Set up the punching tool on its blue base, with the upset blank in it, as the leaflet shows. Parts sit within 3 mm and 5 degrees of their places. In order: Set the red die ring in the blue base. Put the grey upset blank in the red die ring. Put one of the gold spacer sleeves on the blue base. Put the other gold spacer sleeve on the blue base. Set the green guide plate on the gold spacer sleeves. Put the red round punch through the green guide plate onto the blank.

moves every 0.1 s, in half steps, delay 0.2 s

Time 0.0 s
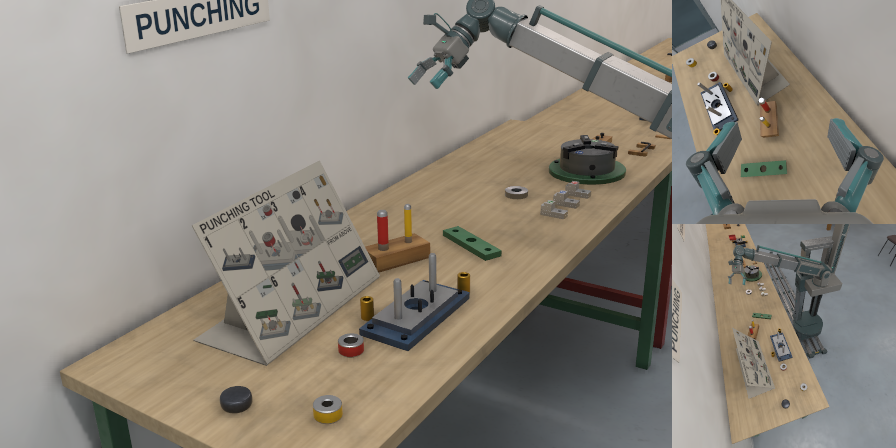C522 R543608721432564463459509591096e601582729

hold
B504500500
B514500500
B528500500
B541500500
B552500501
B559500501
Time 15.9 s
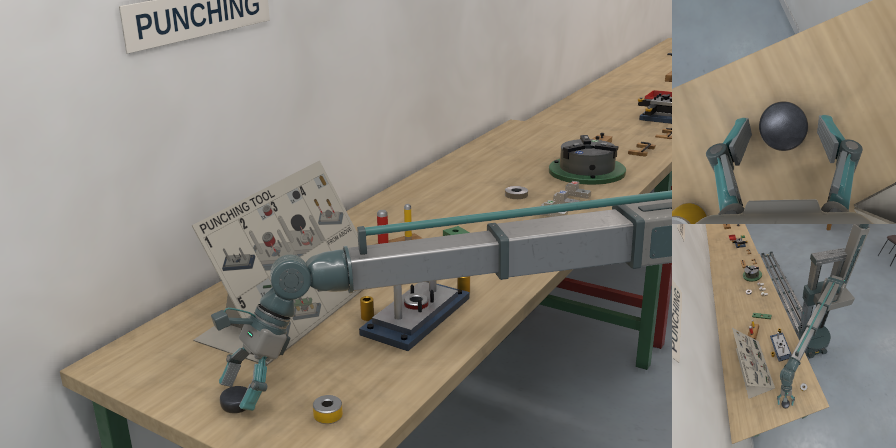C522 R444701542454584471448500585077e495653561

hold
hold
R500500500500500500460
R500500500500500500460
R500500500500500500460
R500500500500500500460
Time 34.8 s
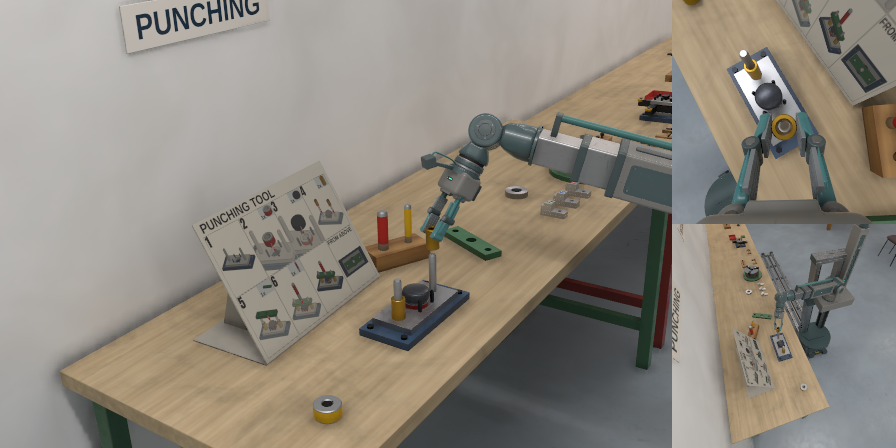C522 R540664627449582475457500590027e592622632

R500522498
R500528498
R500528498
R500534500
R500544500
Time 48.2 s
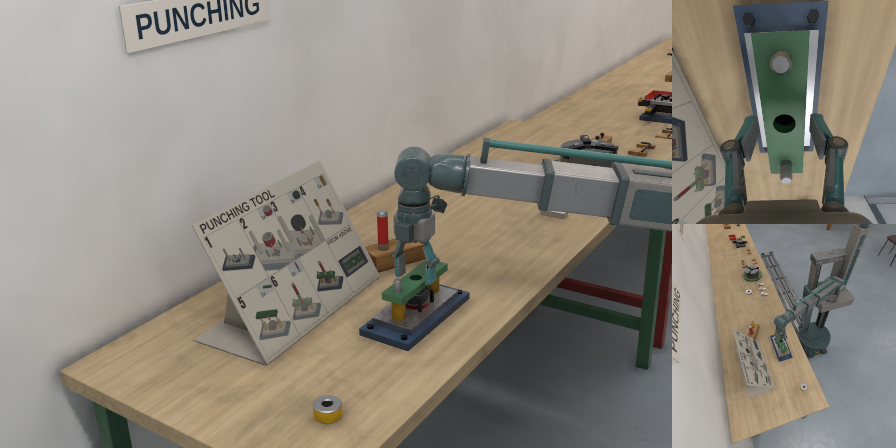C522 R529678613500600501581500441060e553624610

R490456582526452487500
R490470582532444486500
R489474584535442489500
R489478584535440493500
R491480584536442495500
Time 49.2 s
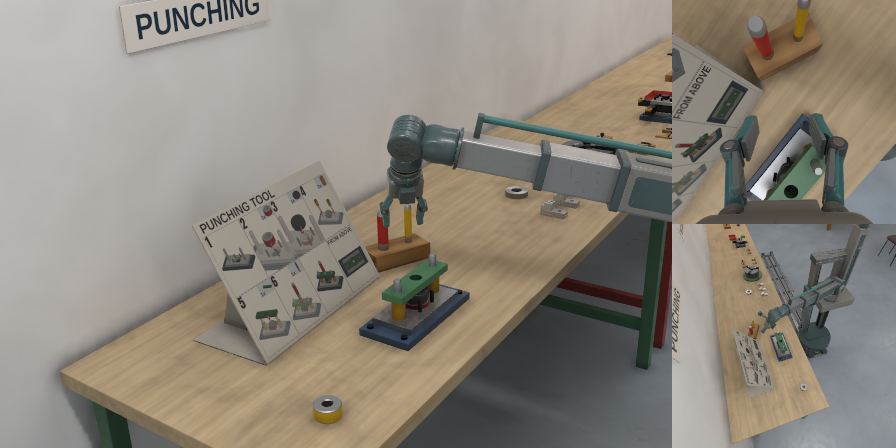C522 R525663650493589545599500515060e554618620

R486496578530448514500
R488504564524460513500
R488508548515472510500
R492508529
R496504513502494504500
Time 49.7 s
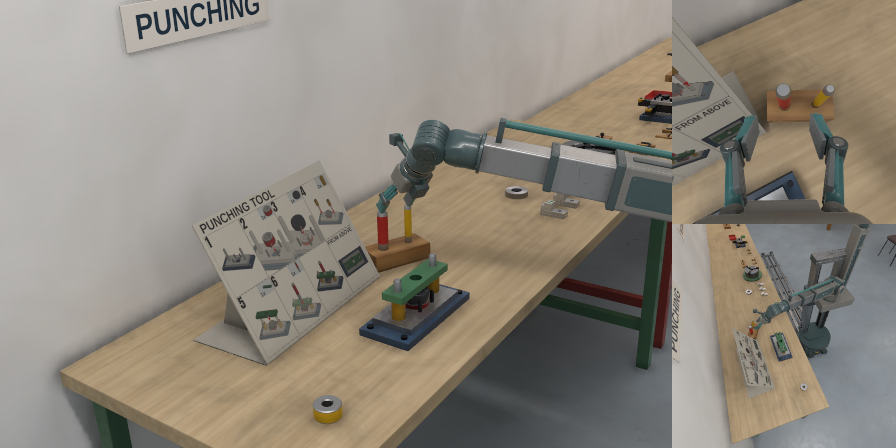C522 R522663667466575556585500552060e566625629

hold
hold
R502500500500500500500
R500504502500500500485
R495522507
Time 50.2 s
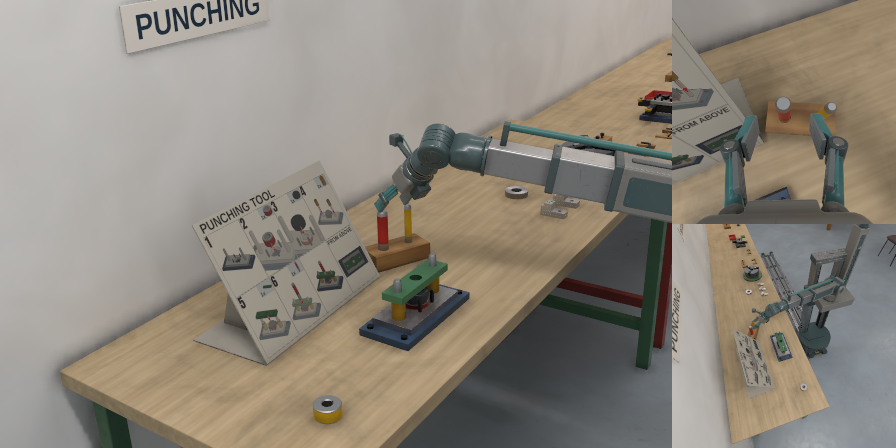C522 R521663669462573556583500556060e567626630

R490542513
R486562520
R485570524
R483576524
R483574522
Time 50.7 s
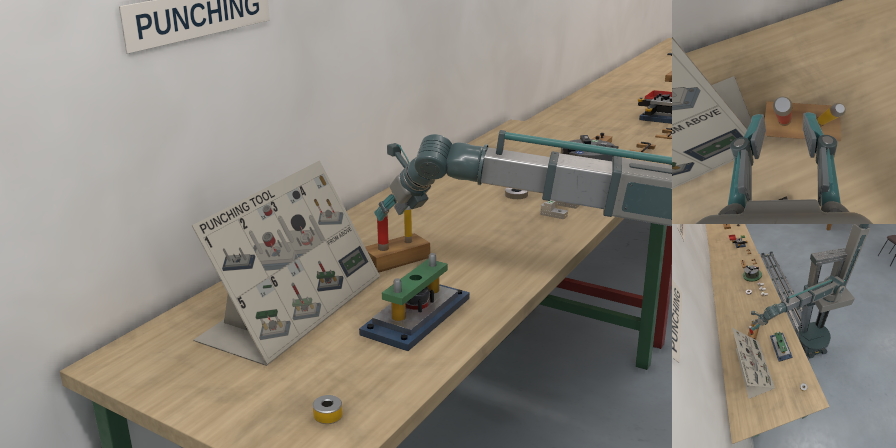C522 R519673673462573556583500556045e565634633

R484568520
R488556518
R493534511
R497516504
hold
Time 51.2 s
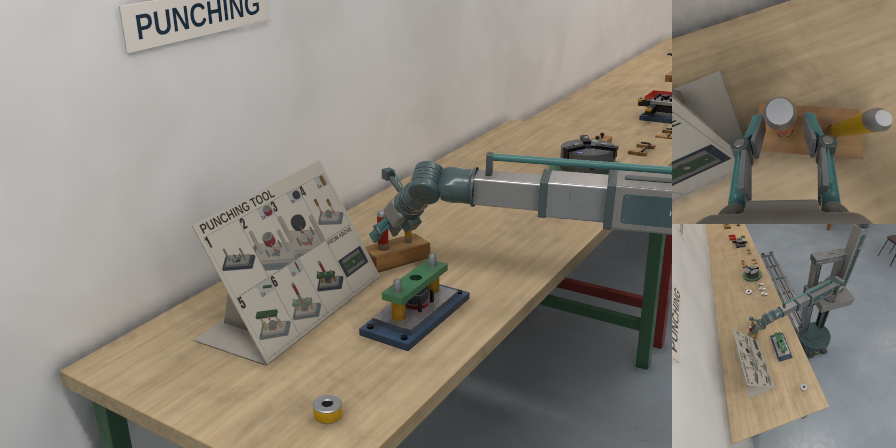C522 R516687677462573556583500556045e562646637

hold
R500500500500500500460
R500498500500500500460
R500498500500500500460
hold
R500500500500500500460
hold
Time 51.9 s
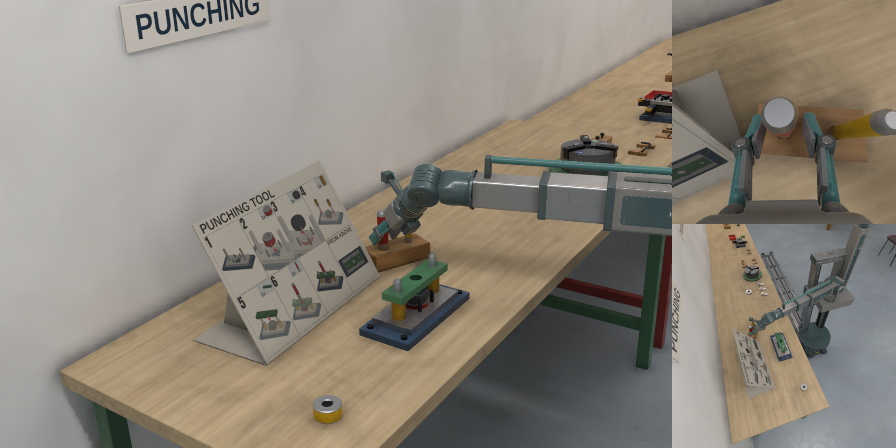C522 R516687677462573556583500556034e562646637

hold
hold
R500498500
R500480500
R500460500
R500438500
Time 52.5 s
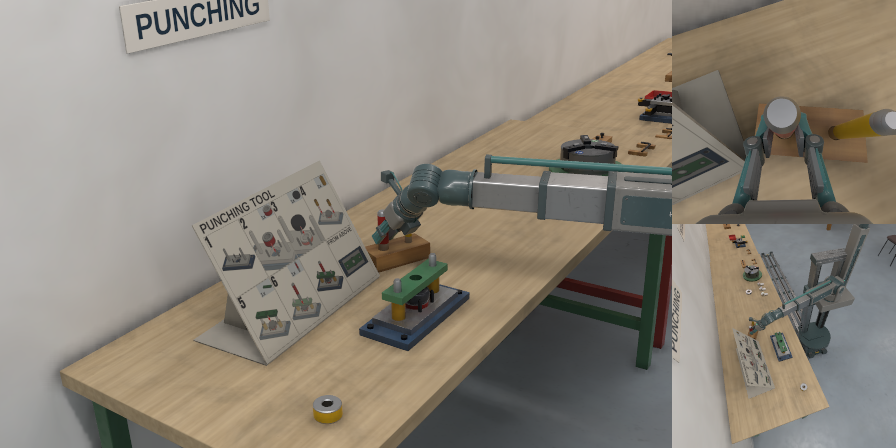C522 R516687677462573556583500556024e562646637

R503426496
R507424475502498500500
R514428450502494500500
R520438417502484500500
R525450396500474500500
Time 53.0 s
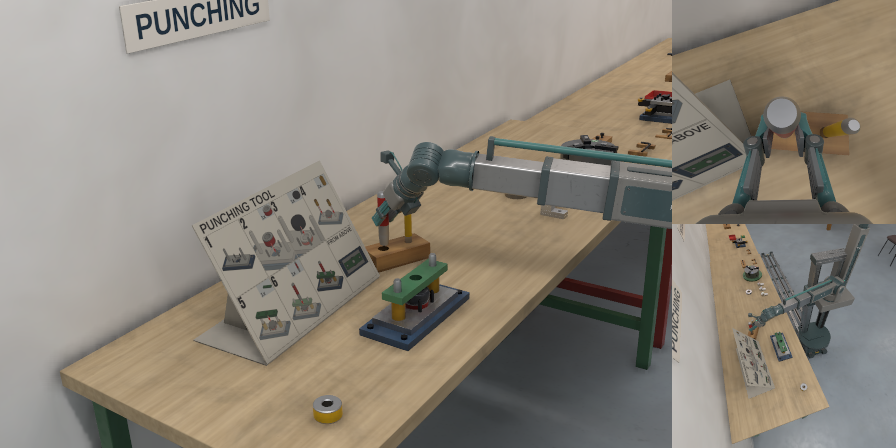C522 R517672674461573556582500557024e563633634

R527462384500466500500
R529470379500462502500
R529476377500460502500
R530480375500460500500
R530484375500460500500
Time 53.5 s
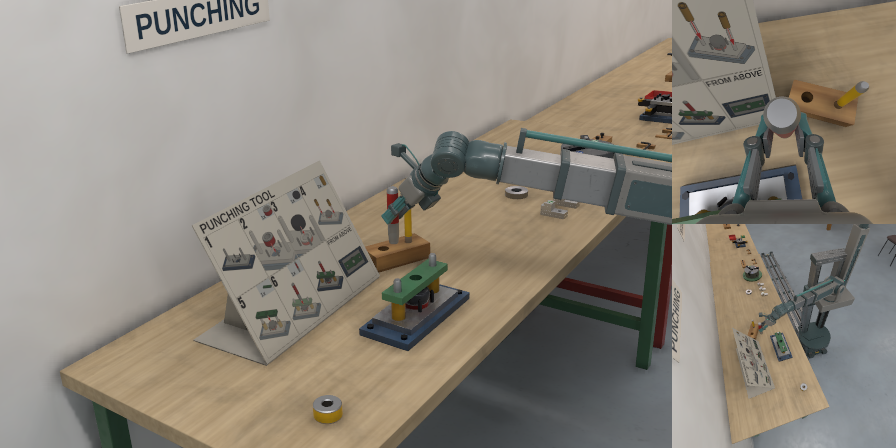C522 R522664648449573545566500575024e576626617

R530488375500460500500
R529494379498462500500
R526498388498466500500
R521506413500474500500
R514510438500484500500
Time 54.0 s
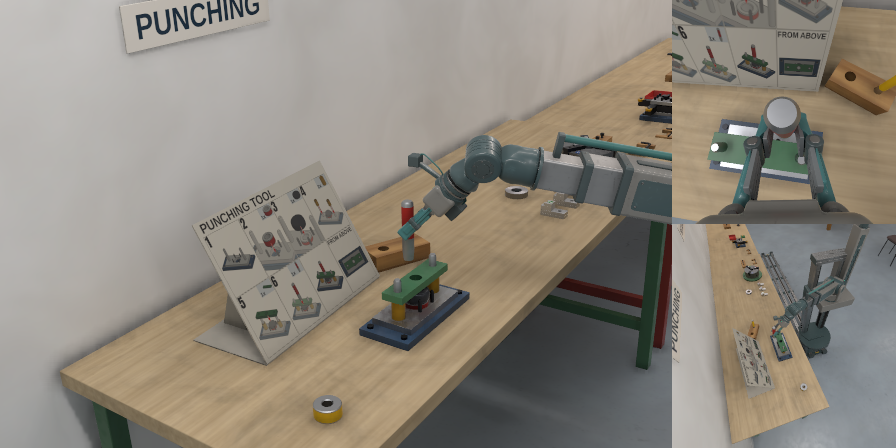C522 R529662621438573528541500591024e588625602

R508508467
hold
hold
hold
R500500500
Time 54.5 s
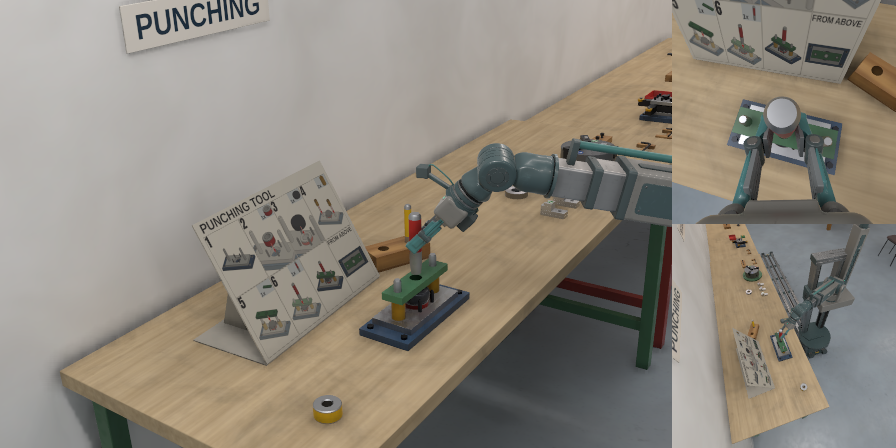C522 R530663613436574523534500594024e591626597

R500502500500500502500
R498506500
R500510498
R500510498
R502510498
R502510500
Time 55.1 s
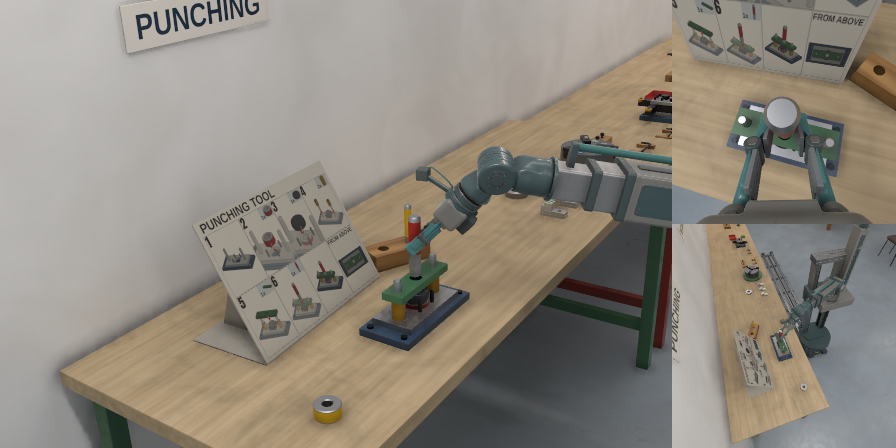C522 R530665613436573523534500594024e591628597

R502510500
R500510500
R500510500
R500510500
R502512500
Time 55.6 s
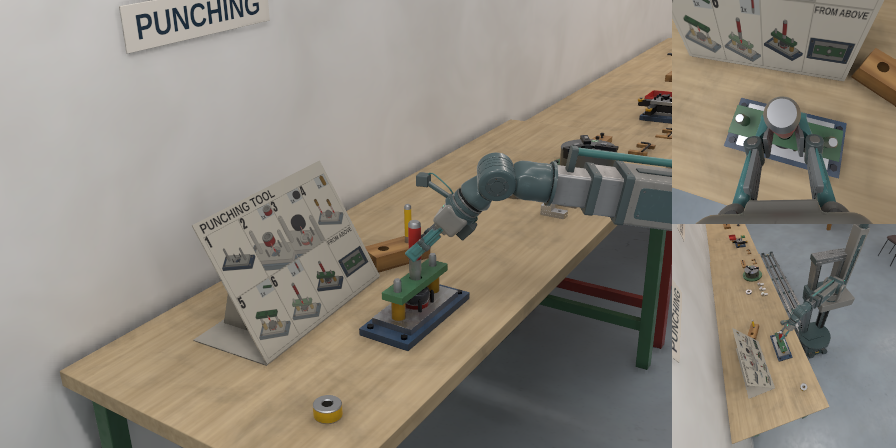C522 R530668613436573523534500594024e591630597

R502512500
R502510500
R502510500
R502510500
R500510500
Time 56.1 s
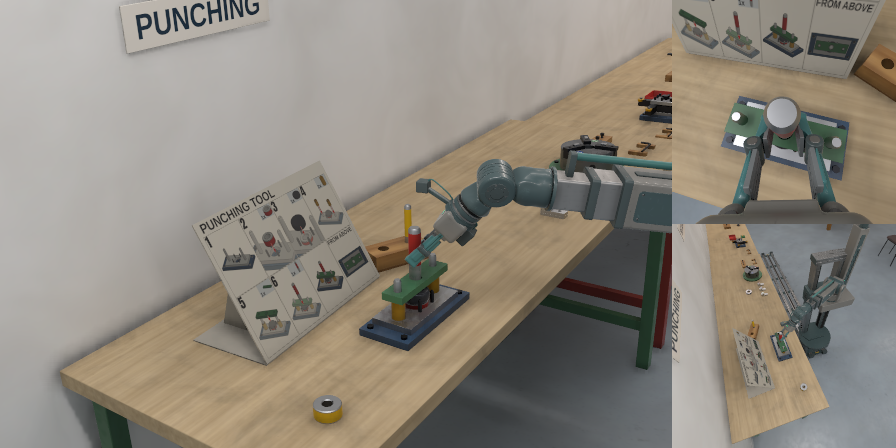C522 R530671613436573523534500594024e591633597

hold
hold
R500502500500500500512
hold
hold
